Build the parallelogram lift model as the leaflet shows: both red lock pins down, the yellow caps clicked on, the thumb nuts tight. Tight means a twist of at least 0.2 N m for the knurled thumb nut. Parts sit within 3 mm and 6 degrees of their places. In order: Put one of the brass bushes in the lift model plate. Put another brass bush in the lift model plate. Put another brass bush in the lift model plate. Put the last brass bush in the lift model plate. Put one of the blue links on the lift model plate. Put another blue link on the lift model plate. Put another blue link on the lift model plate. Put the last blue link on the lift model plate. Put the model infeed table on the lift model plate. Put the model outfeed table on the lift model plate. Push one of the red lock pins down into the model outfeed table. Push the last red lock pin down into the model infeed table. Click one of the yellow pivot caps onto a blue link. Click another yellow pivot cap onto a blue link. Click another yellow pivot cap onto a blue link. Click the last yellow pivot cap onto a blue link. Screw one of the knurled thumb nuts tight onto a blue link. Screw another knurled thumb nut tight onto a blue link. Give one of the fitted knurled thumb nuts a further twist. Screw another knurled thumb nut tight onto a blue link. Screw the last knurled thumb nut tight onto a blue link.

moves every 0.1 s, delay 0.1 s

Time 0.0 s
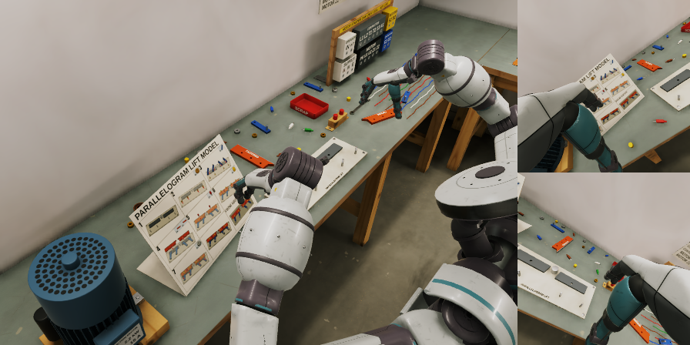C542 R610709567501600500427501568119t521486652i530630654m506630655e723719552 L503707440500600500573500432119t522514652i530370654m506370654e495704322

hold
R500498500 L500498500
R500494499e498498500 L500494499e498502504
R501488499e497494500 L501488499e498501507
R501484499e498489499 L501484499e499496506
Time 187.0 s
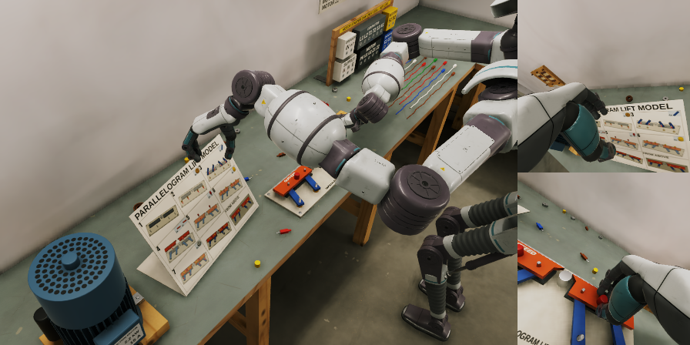C542 R570757572496600502424496565021t520537653i534579655m508578654e651687652 L468688474500600499600500501064t521484653i534400655m509399654e579658400

Rt501500500i500501500m501501500
hold
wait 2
R500492500t500498500i500501500m500502500 L502504498500505500500t500496500i500504500m500503500
R500484501 L504508496500512500500t500493500i500507500m500507500
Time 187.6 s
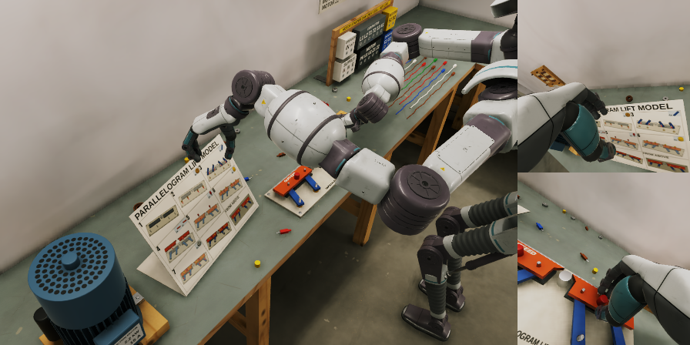C542 R570757572496600502424496565025t521535653i534581655m509581654e651687652 L468688474500600499600500501064t521484653i534400655m509399654e579658400

R503482504 L508514492500520500500t500490500i500510500m500510500
R508487508500501500500i500501500 L510519490501527500500t500489500i500511500m500511500
R516491518t500496500i500504500m500504500 L512523487501532500500t500490500i500506500m500511500
R523492529500502499500t500495500i500505500m500505500 L513526486501535500500t500497500i500506500m500505500e518494485
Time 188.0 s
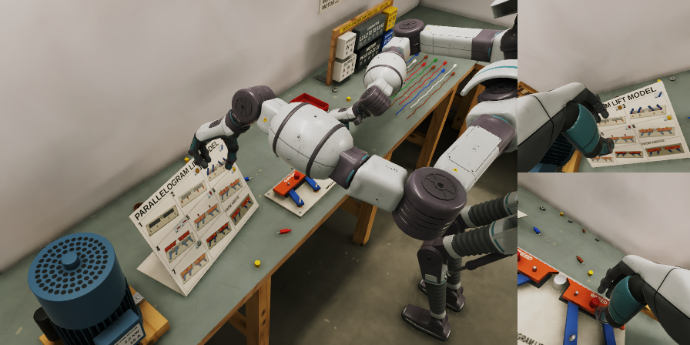C542 R572751574495600502425495566029t521533653i534583655m509583654e652684654 L471694470500600499595500470041t521473653i534411655m509411654e585656395

R531493540499503499500 L513527486501537500500t500497500i500505500m500504500e513497489
R536493546499503499500 L513527487501538500500i499503500m500501500e507501494
R538492549500503499500 L513525486501538500500t501491498i499505499m500505499
R540494549500503498500 L514528486501537499500t500498500i500501500m500501500
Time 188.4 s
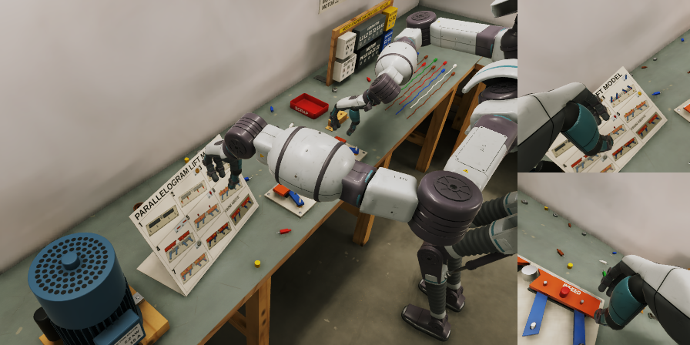C542 R585747591496600501427496568038t521529653i534587655m509587654e667680667 L476706465499600499567500425032t521469653i534416655m509416654e591654390

R539492549500503499500 L513528486500537499500
R539492550500503499500 L512528487500538499500
R539493550500503499500 L513528487500538499500i500499500
R539493550500504498500 L513528487500538499500
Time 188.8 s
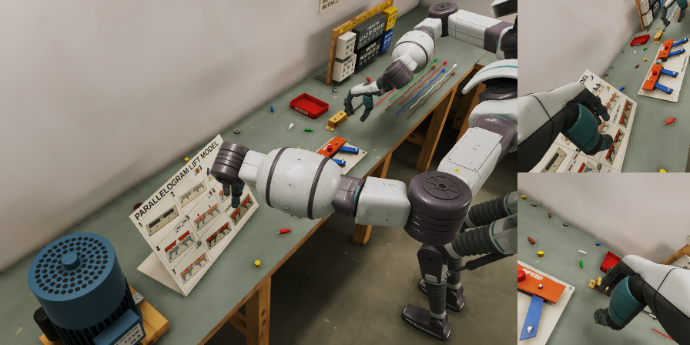C542 R602744612497600502430497571039t521528653i534587655m509587654e692675680 L482717459499600500519500402029t521467653i534417655m509417654e588656392

R539493549 L514528486500538499500
R538492549500503499500 L513527487499538499500
R539492549499503499500 L513527486499538499500
R539492550499504499500e572485502 L513528487499538499500
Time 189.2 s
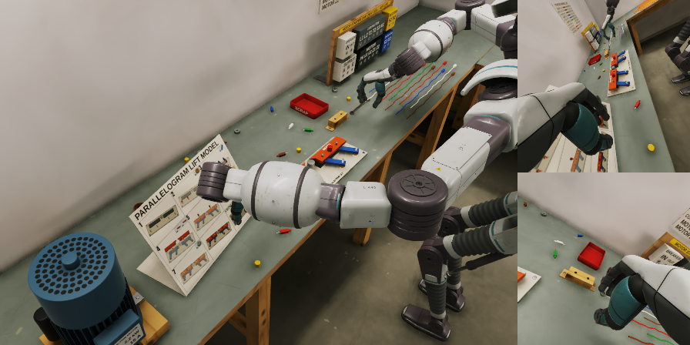C542 R619741632498600501433498574039t521528653i534587655m509588654e721670686 L487728453499600501466500406030t521467654i534417655m509417654e581660399

R539493550500504499500e571485498 L513528487499538499500
R539493549500503499500 L513528488498538499500
R539493548500503499500 L513529488498538499500
R538493547 L513529488499537499500e487508515
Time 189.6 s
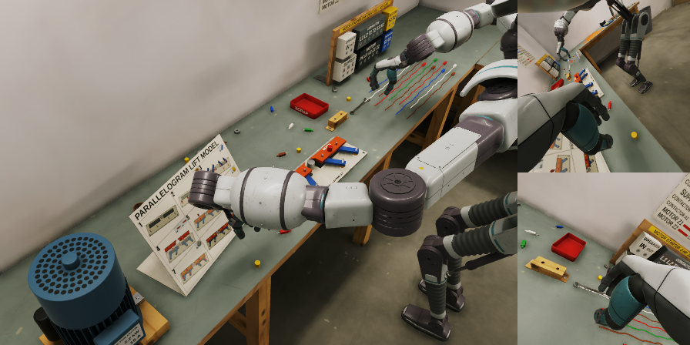C542 R635738653500600501437499577039t521528653i534587655m509588654e751665685 L493740448499600501423500437030t521467654i534417655m509417654e574666406

R532493541 L511529489499537499500
R526494533500501500500 L510528490499535500500
R518496523 L509531492498527500500
R511498515 L507531493498516500500
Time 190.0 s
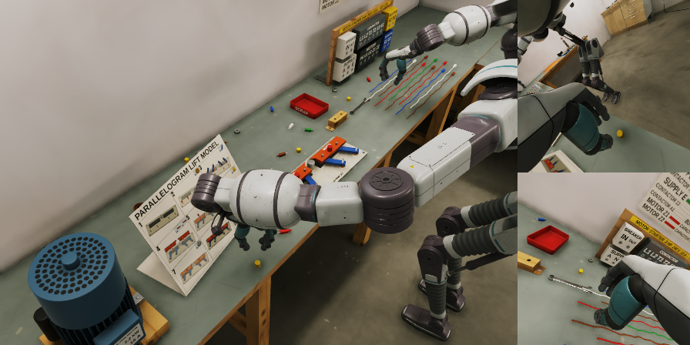C542 R649736669500600501438500579039t521528653i534587655m509588654e775662679 L497752443500600501402500482030t521467654i534417655m509417654e570669411

R505499507 L504525496499507500500
R501500502 L502518498
L500510500
L500505500
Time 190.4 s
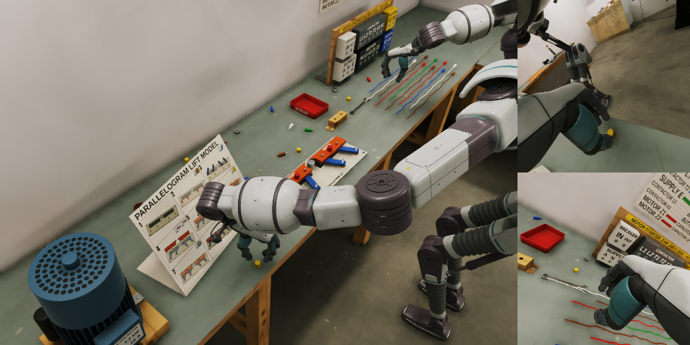C542 R651735672500600501438500579039t521528653i534587655m509588654e779662677 L499761441500600500400500492030t521467654i534417655m509417654e570672412

L500502501
L500501500
hold
hold
L500507500
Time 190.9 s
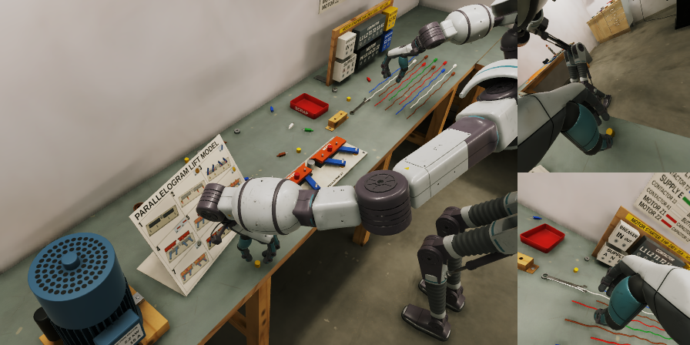C542 R651735672501600501438500579039t521528653i534587655m509588654e779662677 L499762442500600500400500492030t521467654i534417655m509417654e570672412

L500515500
L500517501
L500513500
L500510500
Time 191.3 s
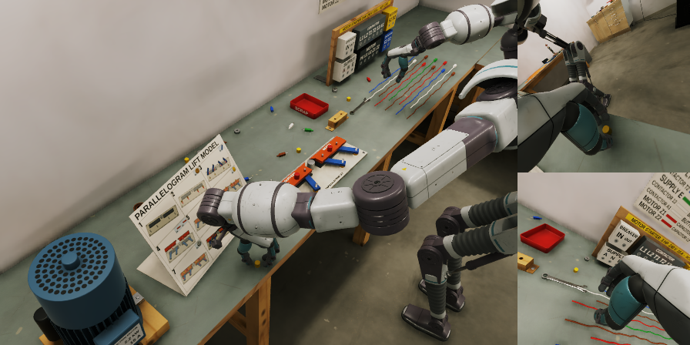C542 R651735672501600501438500579039t521528653i534587655m509588654e779662677 L499767442500600500400500492030t521467654i534417655m509417654e569674414

L500507500
hold
L500504500
Lt500497500i500502500m500501500
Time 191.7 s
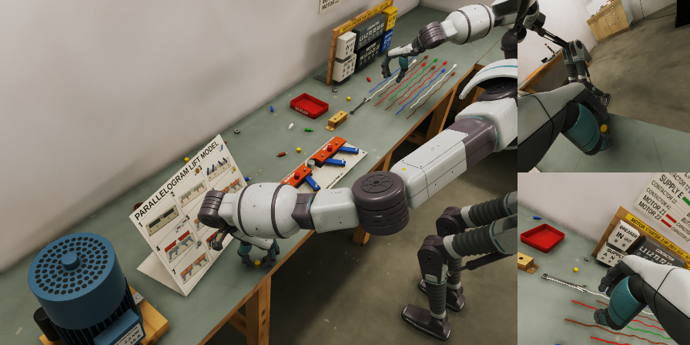C542 R651735672500600501438500579039t521528653i534587655m509588654e779662677 L499769442499600500400499491030t521468654i534417655m509417654e569675414

Lt500494500i500505500m500505500
hold
Lt500493499i500506500m500505500
L501504501500501499500t500492499i500506500m500505500
Li500506500m500505500
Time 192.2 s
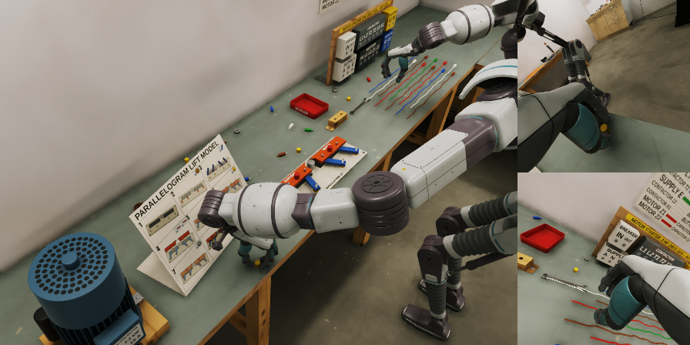C542 R651735672500600501438500579039t521528653i534587655m509588654e779662677 L499769442499600500400499491021t521464654i534422655m509423654e569675414

L500504500t500495500i500506500m500505500
Lt500496500i500506500m500505500
Lt500496500i500507499m500505500
Lt500500499i500508499m500501500
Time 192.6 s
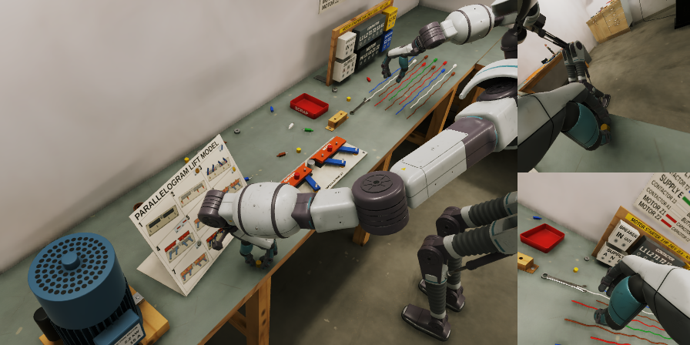C542 R651735672500600501438500579039t521528653i534587655m509588654e779662677 L499769442500600500400500492010t521459654i534427656m509428655e569675414

Lt500495499i499504499m500502499
Lt501488496i498505497m500505497
Lt502481494i498507496m499507496
Lt502481494i498509496m499508496
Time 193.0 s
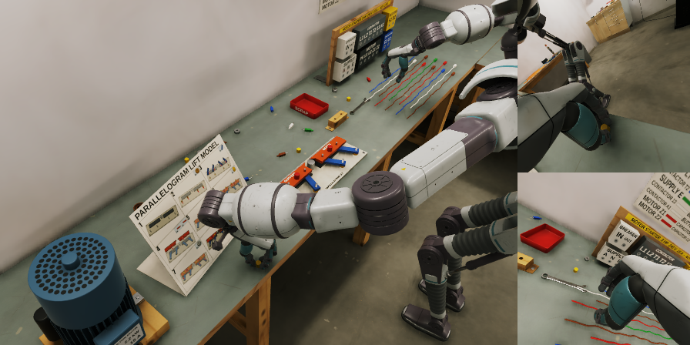C542 R651735672500600501438500579039t521528653i534587655m509588654e779662677 L499769442500600500400500492008t521458653i534430655m509430654e569675414

Li498509497
Lt502483495m500507497
hold
hold
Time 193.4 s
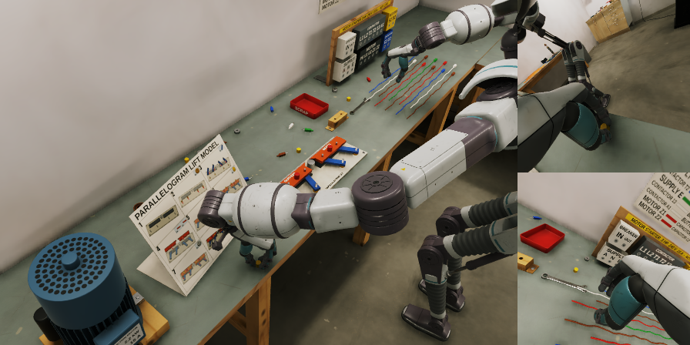C542 R651735672500600501438500579039t521528653i534587655m509588654e779662677 L499769442500600500400500492006t521456653i534430654m509430654e569675414

L499495500
L500486502
L502473507500502499500
L505465514500504499500
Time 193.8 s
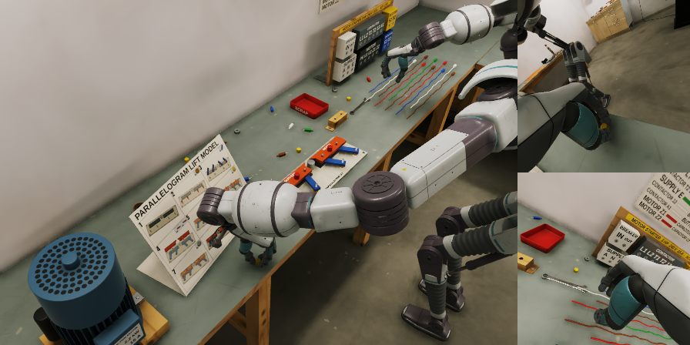C542 R650735672501600501438500579039t521528653i534587655m509588654e779662677 L499765442500600500400500492006t521456653i534429655m509430654e569674413

L509464527500504499500
L513470539500504499500e500491499
L516481550500505498500e495495506
L517489555500506498500
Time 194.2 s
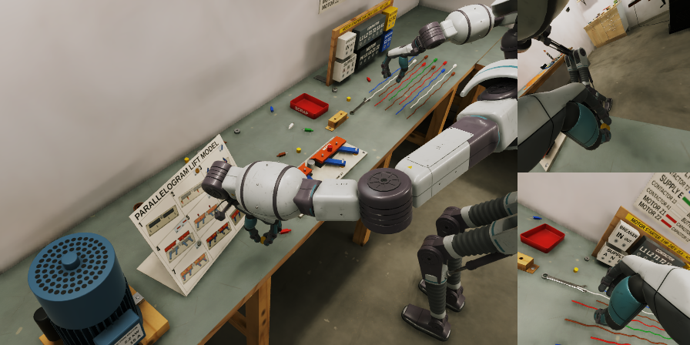C542 R651735672501600501438500579039t521528653i534587655m509588654e779662677 L503752455501600499400501499006t521456653i534429655m509430654e570670412

L519497558500506498500
L519499558500505499500
L519500557500505499500
L519500557501505498500
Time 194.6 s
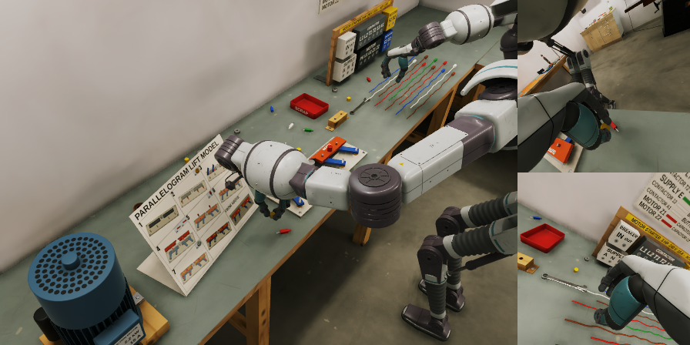C542 R651735672501600501438500579039t521528653i534587655m509588654e779662677 L511750478502600498400502507006t521456653i534429655m509430654e566672417

L519501558501505498500e485508526
L519501557501505498500e485507528
L518501555500505499500e485508530
L518501552500505499500
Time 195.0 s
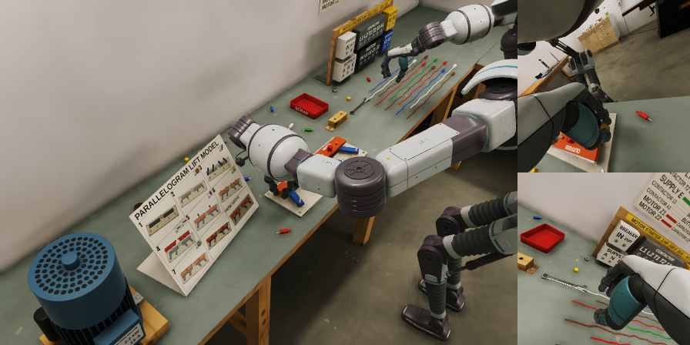C542 R651735672501600501438500579039t521528653i534587655m509588654e779662677 L519750502504600499401504514006t521456653i534429655m509430654e560676428

L515502544
L511502534501501499500
L507504521
L504505512
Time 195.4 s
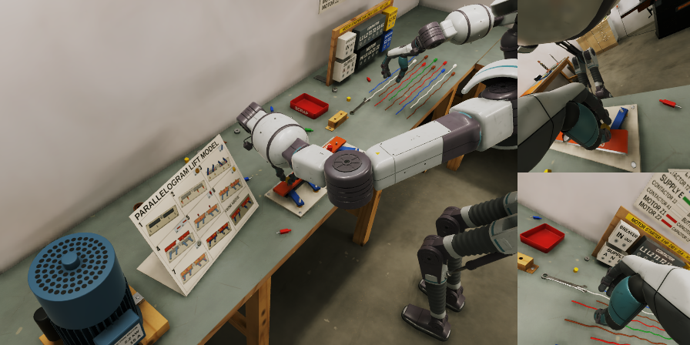C542 R651735672501600501438500579039t521528653i534587655m509588654e779662677 L525751519504600498402505518006t521456653i534429655m509430654e556680439

L501505504
L500504501
L500502500
hold
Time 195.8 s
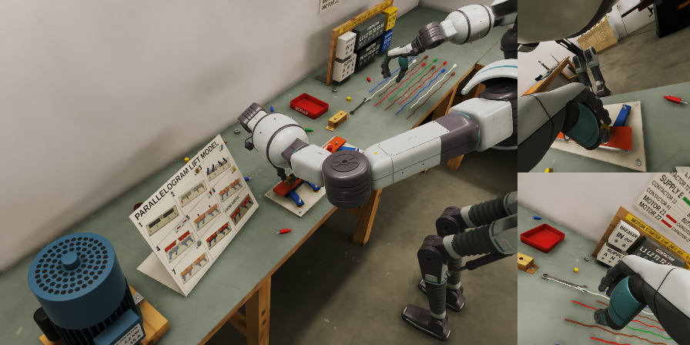C542 R651735672501600501438500579039t521528653i534587655m509588654e779662677 L526753521505600499402505518006t521456653i534429655m509430654e555681441

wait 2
L500503500
L499507500
L499507500
L500506500
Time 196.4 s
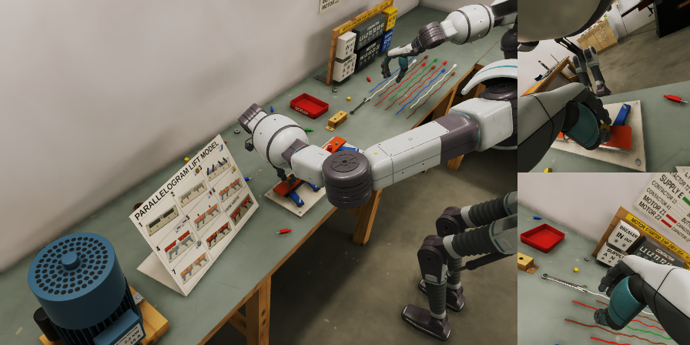C542 R651735672501600501438500579039t521528653i534587655m509588654e779662677 L526754521505600499402505518006t521456653i534429655m509430654e555682441

L500505500
L500506500
L500506500
L500506500t501488496i498507498m500505498
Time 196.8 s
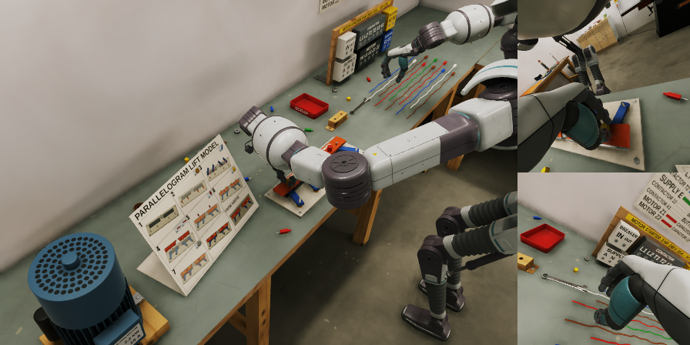C542 R651735672501600501438500579039t521528653i534587655m509588654e779662677 L525756521505600499402505518006t521456653i534429655m509430654e555683442

Lt500496499i499502499m500502499
L500501500t500501500i500500499m500499500
Li500500499
Lt500501500i500499500m500499500
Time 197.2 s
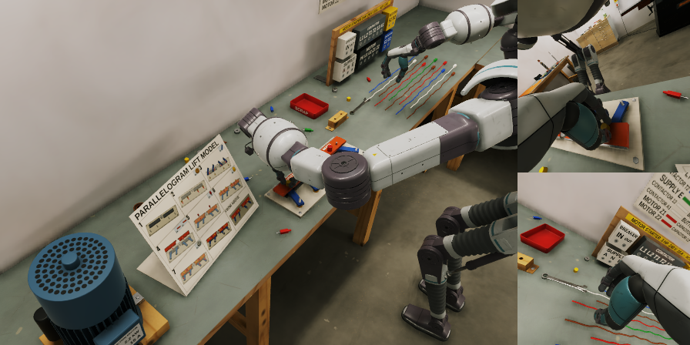C542 R651735672501600501438500579039t521528653i534587655m509588654e779662677 L525758521505600499402505518008t521457653i534428655m509429654e555683442

Lt500501500m500499500
Lt500503500i500498500m500497500
hold
Lt500504500i500498500
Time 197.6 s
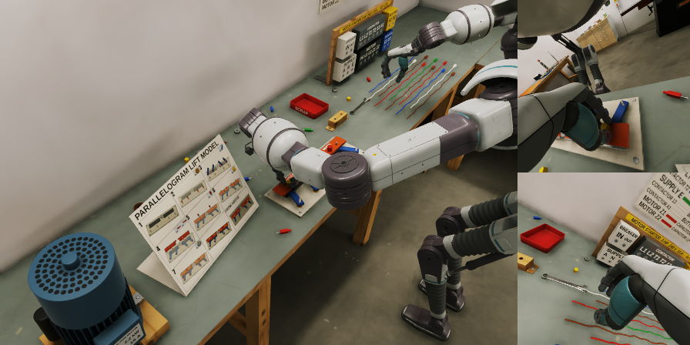C542 R651735672501600501438500579039t521528653i534587655m509588654e779662677 L525758521505600499402505518011t521458653i535426655m509427654e555683442

Li500499500
hold
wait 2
L500497500501500500500e499495499
L500493500501500501500
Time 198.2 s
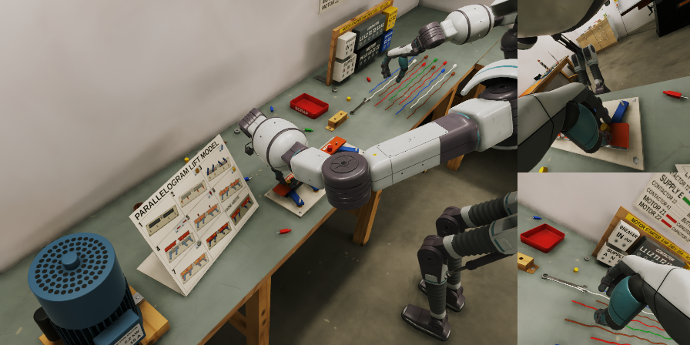C542 R651735672501600501438500579039t521528653i534587655m509588654e779662677 L525758521505600499402505518015t521461653i535425655m509425654e555683442

L501491499501500503500t500500501
L502491499500500504500t500498500i499500500m500499500
L502494499500500503500
hold
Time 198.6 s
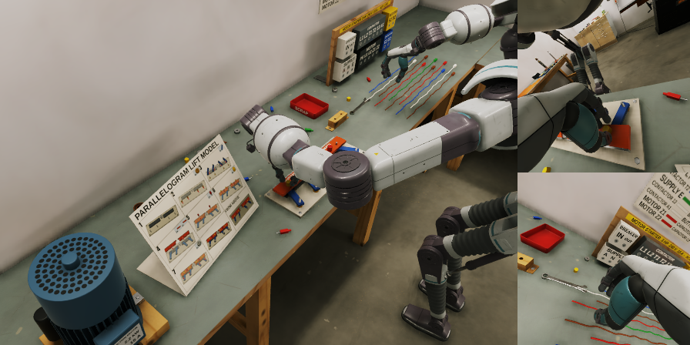C542 R651735672501600501438500579039t521528653i534587655m509588654e779662677 L526755521501600500402501518016t521461653i534425655m509425654e555681439

hold
Li500502500m500501500
Lt500496500i500505500m500505500
L500500500i500505500
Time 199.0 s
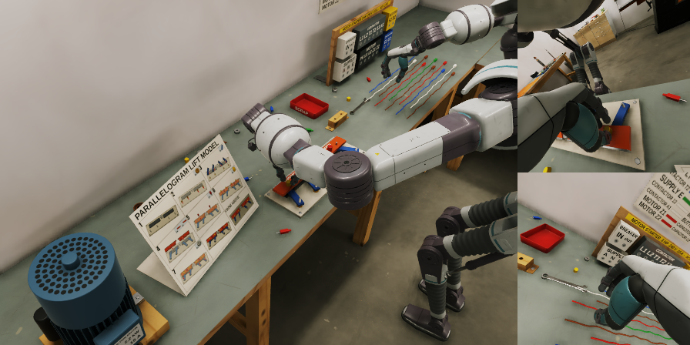C542 R651735672501600501438500579039t521528653i534587655m509588654e779662677 L526754521500600500402500518015t521460653i534425655m509425654e556680439

Li500505500m500505500
Lt500497500i500506500m500505500
Lt500497500i500506500m500505500
Lt500497500m500505500
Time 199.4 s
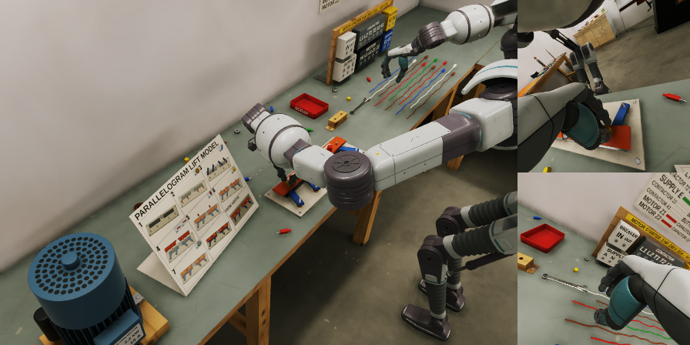C542 R651735672501600501438500579039t521528653i534587655m509588654e779662677 L526754521500600500402500518004t521456653i534431655m509431654e556680439

Lt500496501
hold
L499503500t500496500
L499505500t500495498i499503499m500503499
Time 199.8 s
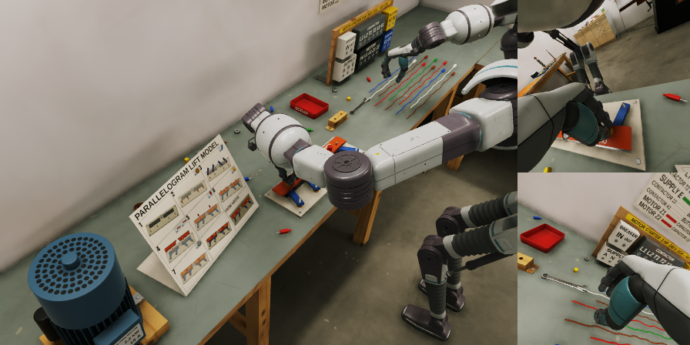C542 R651735672501600501438500579039t521528653i534587655m509588654e779662677 L526754521500600500402500518000t522452654i534435655m509435654e556680439

L500508499t501486494i498507497m499506497
L500510499t503472488i496514494m499512494
L500512499t505460479i494522490m498518490
L499514499
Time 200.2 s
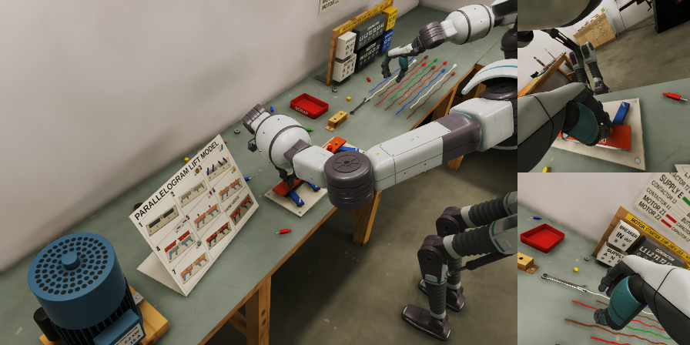C542 R651735672500600501438500579039t521528653i534587655m509588654e779662677 L526755521500600500402500518000t521449652i533437654m509439652e556681439

L499515499
L500516499
Lt505466482i494515492m499514491
Lt505467483m499513492
Lt506465481i493517491m499516490
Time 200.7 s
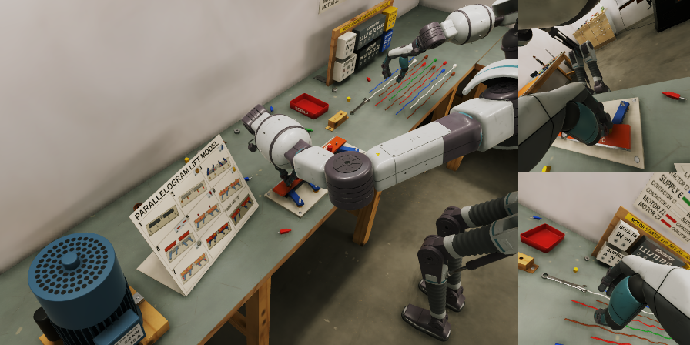C542 R651735672500600501438500579039t521528653i534587655m509588654e779662677 L526756521499600500402499518000t521446651i535439654m508440652e556681439

Li493518491
L501514499t505465482i493518492m499515491
L501507499t504475488i494512494m500509494
L501498499t501494498i498500499m501498500
L501486499t500508502i501490501m501490502
L501476500t499509502i501491501m500490502
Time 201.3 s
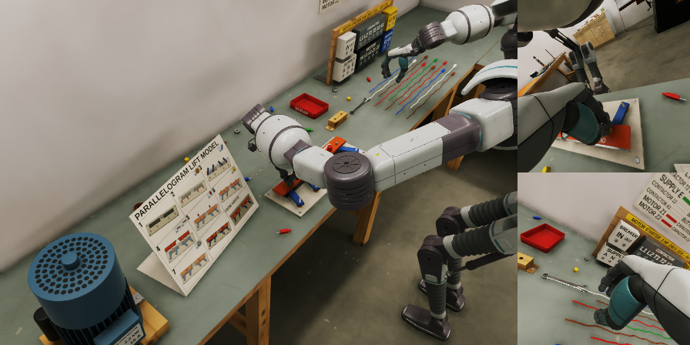C542 R651735672501600501438500579039t521528653i534587655m509588654e779662677 L526755521500600500402500518000t522446651i534436654m509438653e556681439

L500475500i500494500e499489498
L500483500i499498500m500497501
L500492500
hold
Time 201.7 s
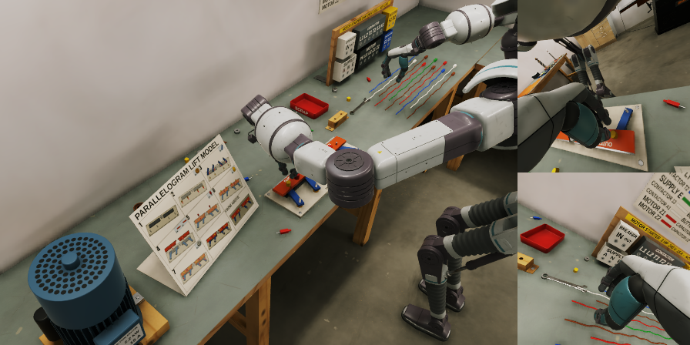C542 R651735672500600501438500579039t521528653i534587655m509588654e779662677 L526746521500600500402500518005t521454653i534429655m509429654e556678438

hold
hold
hold
Lt500506501i500491502m499503497
Lt500524503i499472504m498515482
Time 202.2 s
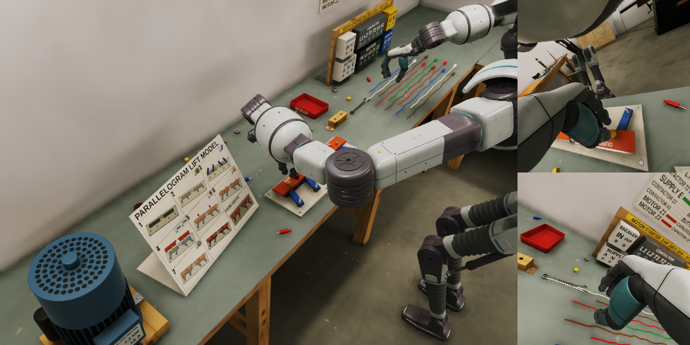C542 R651735672501600501438500579039t521528653i534587655m509588654e779662677 L526746521500600500402500518005t521455653i534429655m509429654e555677438

Lt500544502i495456502m498520459
Lt501546499i491454496m500512449
Lt501537495i492468494m501501459
Li492485495
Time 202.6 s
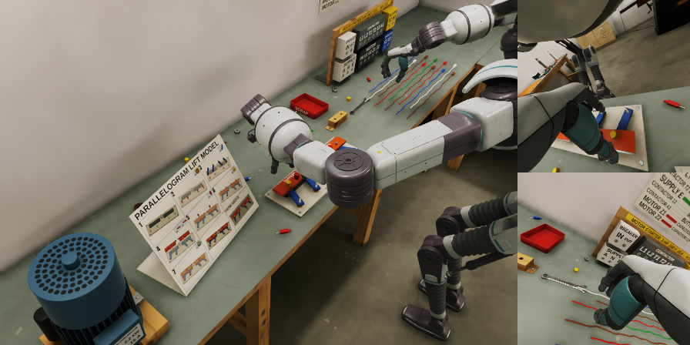C542 R651735672501600501438500579039t521528653i534587655m509588654e779662677 L526746521500600500402500518064t521500655i527381657m507449606e555677438

Lm501498493
hold
hold
hold
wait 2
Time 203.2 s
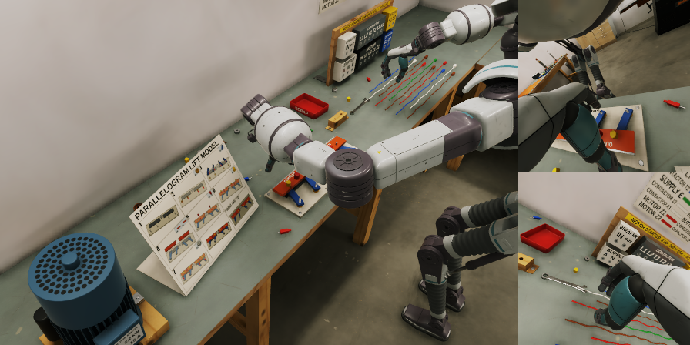C542 R651735672501600501438500579039t521528653i534587655m509588654e779662677 L526746521500600500402500518085t522514652i521370653m509446593e555677438

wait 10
L497500504500495500500t499492502i500502501
L493500508501489500500t499489502i500505502
L488501513501481501500t500486501i500508502
L483502517502475501500t500488500i500510501
L480502521502469501500t500490500i500510500
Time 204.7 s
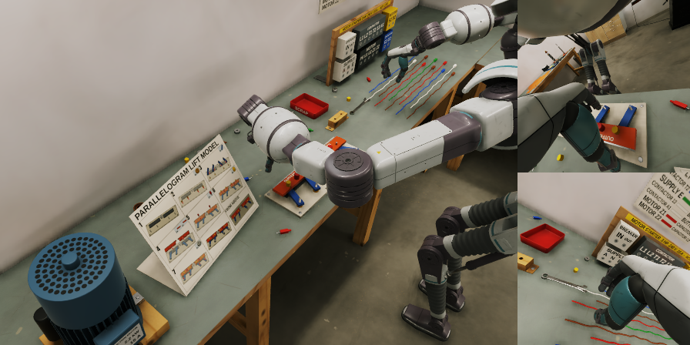C542 R651735672501600501438500579039t521528653i534587655m509588654e779662677 L523746524500600500400500503072t521503654i521376654m509446593e555678438

L478501523503466501500t500490500i500510500e500500499
L477501524503464501500t500490500i500510500e502499495
L476501523504464501500t500489500i500510500e503500493
L477502523505464500500t500489500i500511500e504501491
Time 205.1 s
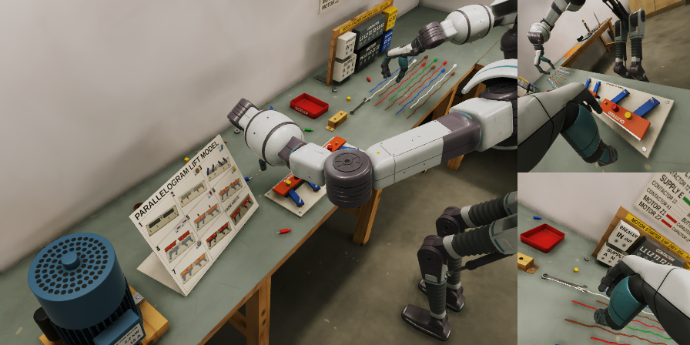C542 R651735672501600501438500579039t521528653i534587655m509588654e779662677 L514747534498600502409499458052t521490653i521389655m509446593e555679439

L476502523505463500500t500490500i500511500
L475502523504463500500t500492500i500511500
L475500522504464500500t500492500i501511500
L474501521505464500500t500492500i501511500
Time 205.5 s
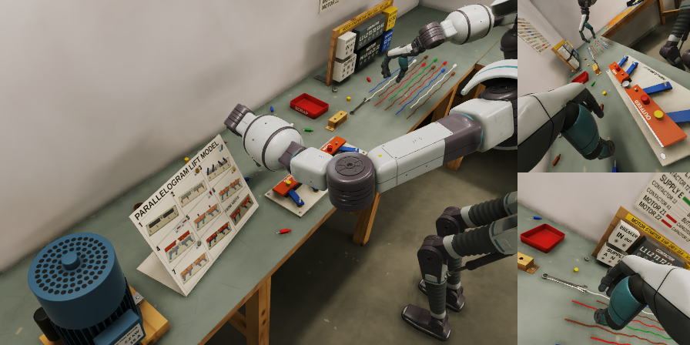C542 R651735672501600501438500579039t521528653i534587655m509588654e779662677 L504747543497600505443502418033t521478653i521403655m509446593e556680436

L474502520505463500500t500500499i500503500e504497491
L473502519505463500500t501491498i501511498m500500498e502496494
L472501518506464500500t500501500i500502500m499500500e501495496
L473502516506466499500t500498500i500504500m500500501e500495498
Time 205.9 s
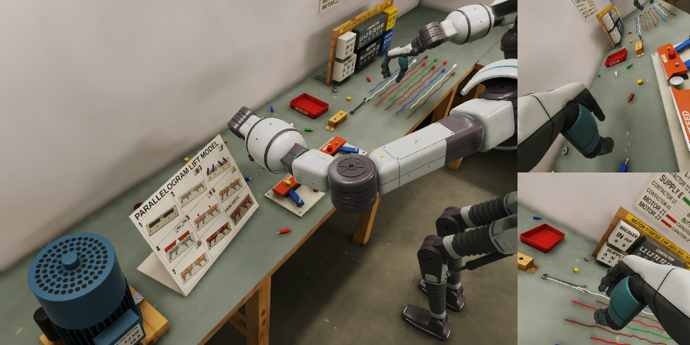C542 R651735672500600501438500579039t521528653i534587655m509588654e779662677 L493748552495600508491507401023t521472653i522412655m509446593e557679435

L473501514505468499500t500499501i500500501m500500501
L474501513504469499500t501489498i502511498m500500499
L474501512505469499500t500501500i500500501m500500499e498503506
L473501511505468499500t499500500i499498500m500500501e499515509
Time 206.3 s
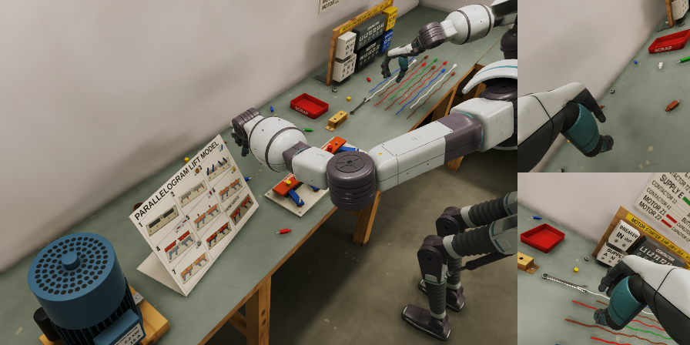C542 R651735672501600501438500579039t521528653i534587655m509588654e779662677 L482749559494599511538513408015t522467653i523418654m508446593e556678436

L471502509505467499500t499503501i499495501m500500501e499523513
L468502508505465498500
L466502506505464498500
L466502506505464497500
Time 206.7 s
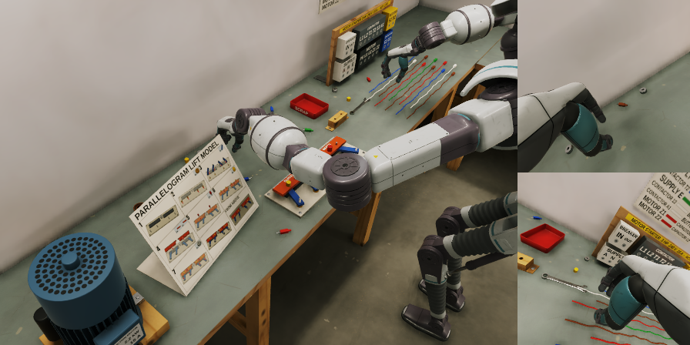C542 R651735672501600501438500579039t521528653i534587655m509588654e779662677 L470749563492599515575516436016t521468653i523416655m508446593e555685442

L466501504505464497500
L466501502505464497500
L466502501505464497500e492510540
L466503501505464496500e492507545
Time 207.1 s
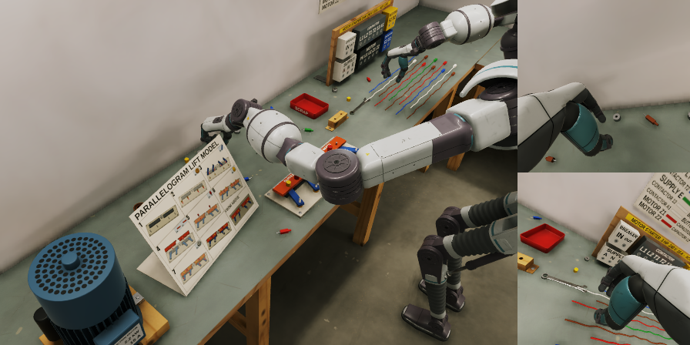C542 R651735672501600501438500579039t521528653i534587655m509588654e779662677 L456750564490598518598513483016t521468653i523416655m508446593e553691455

L466504501505464496500e493506550
L466505501505464496500e494505556
L466507501505465496500e496502562
L468511501504471496500
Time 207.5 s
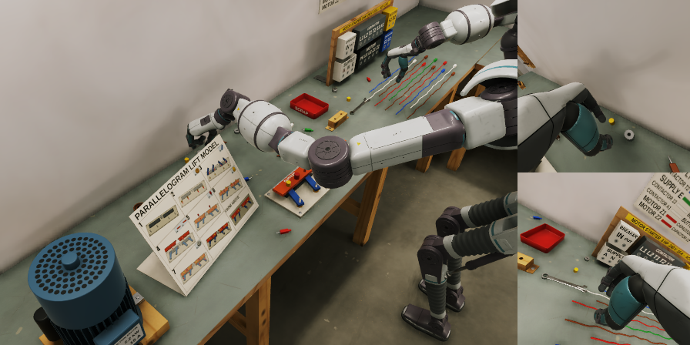C542 R651735672501600501438500579039t521528653i534587655m509588654e779662677 L442751565487597521594505533016t521468653i523416655m508446593e550694475

L471517501502484498500
L477520500
L487518499
L495513499
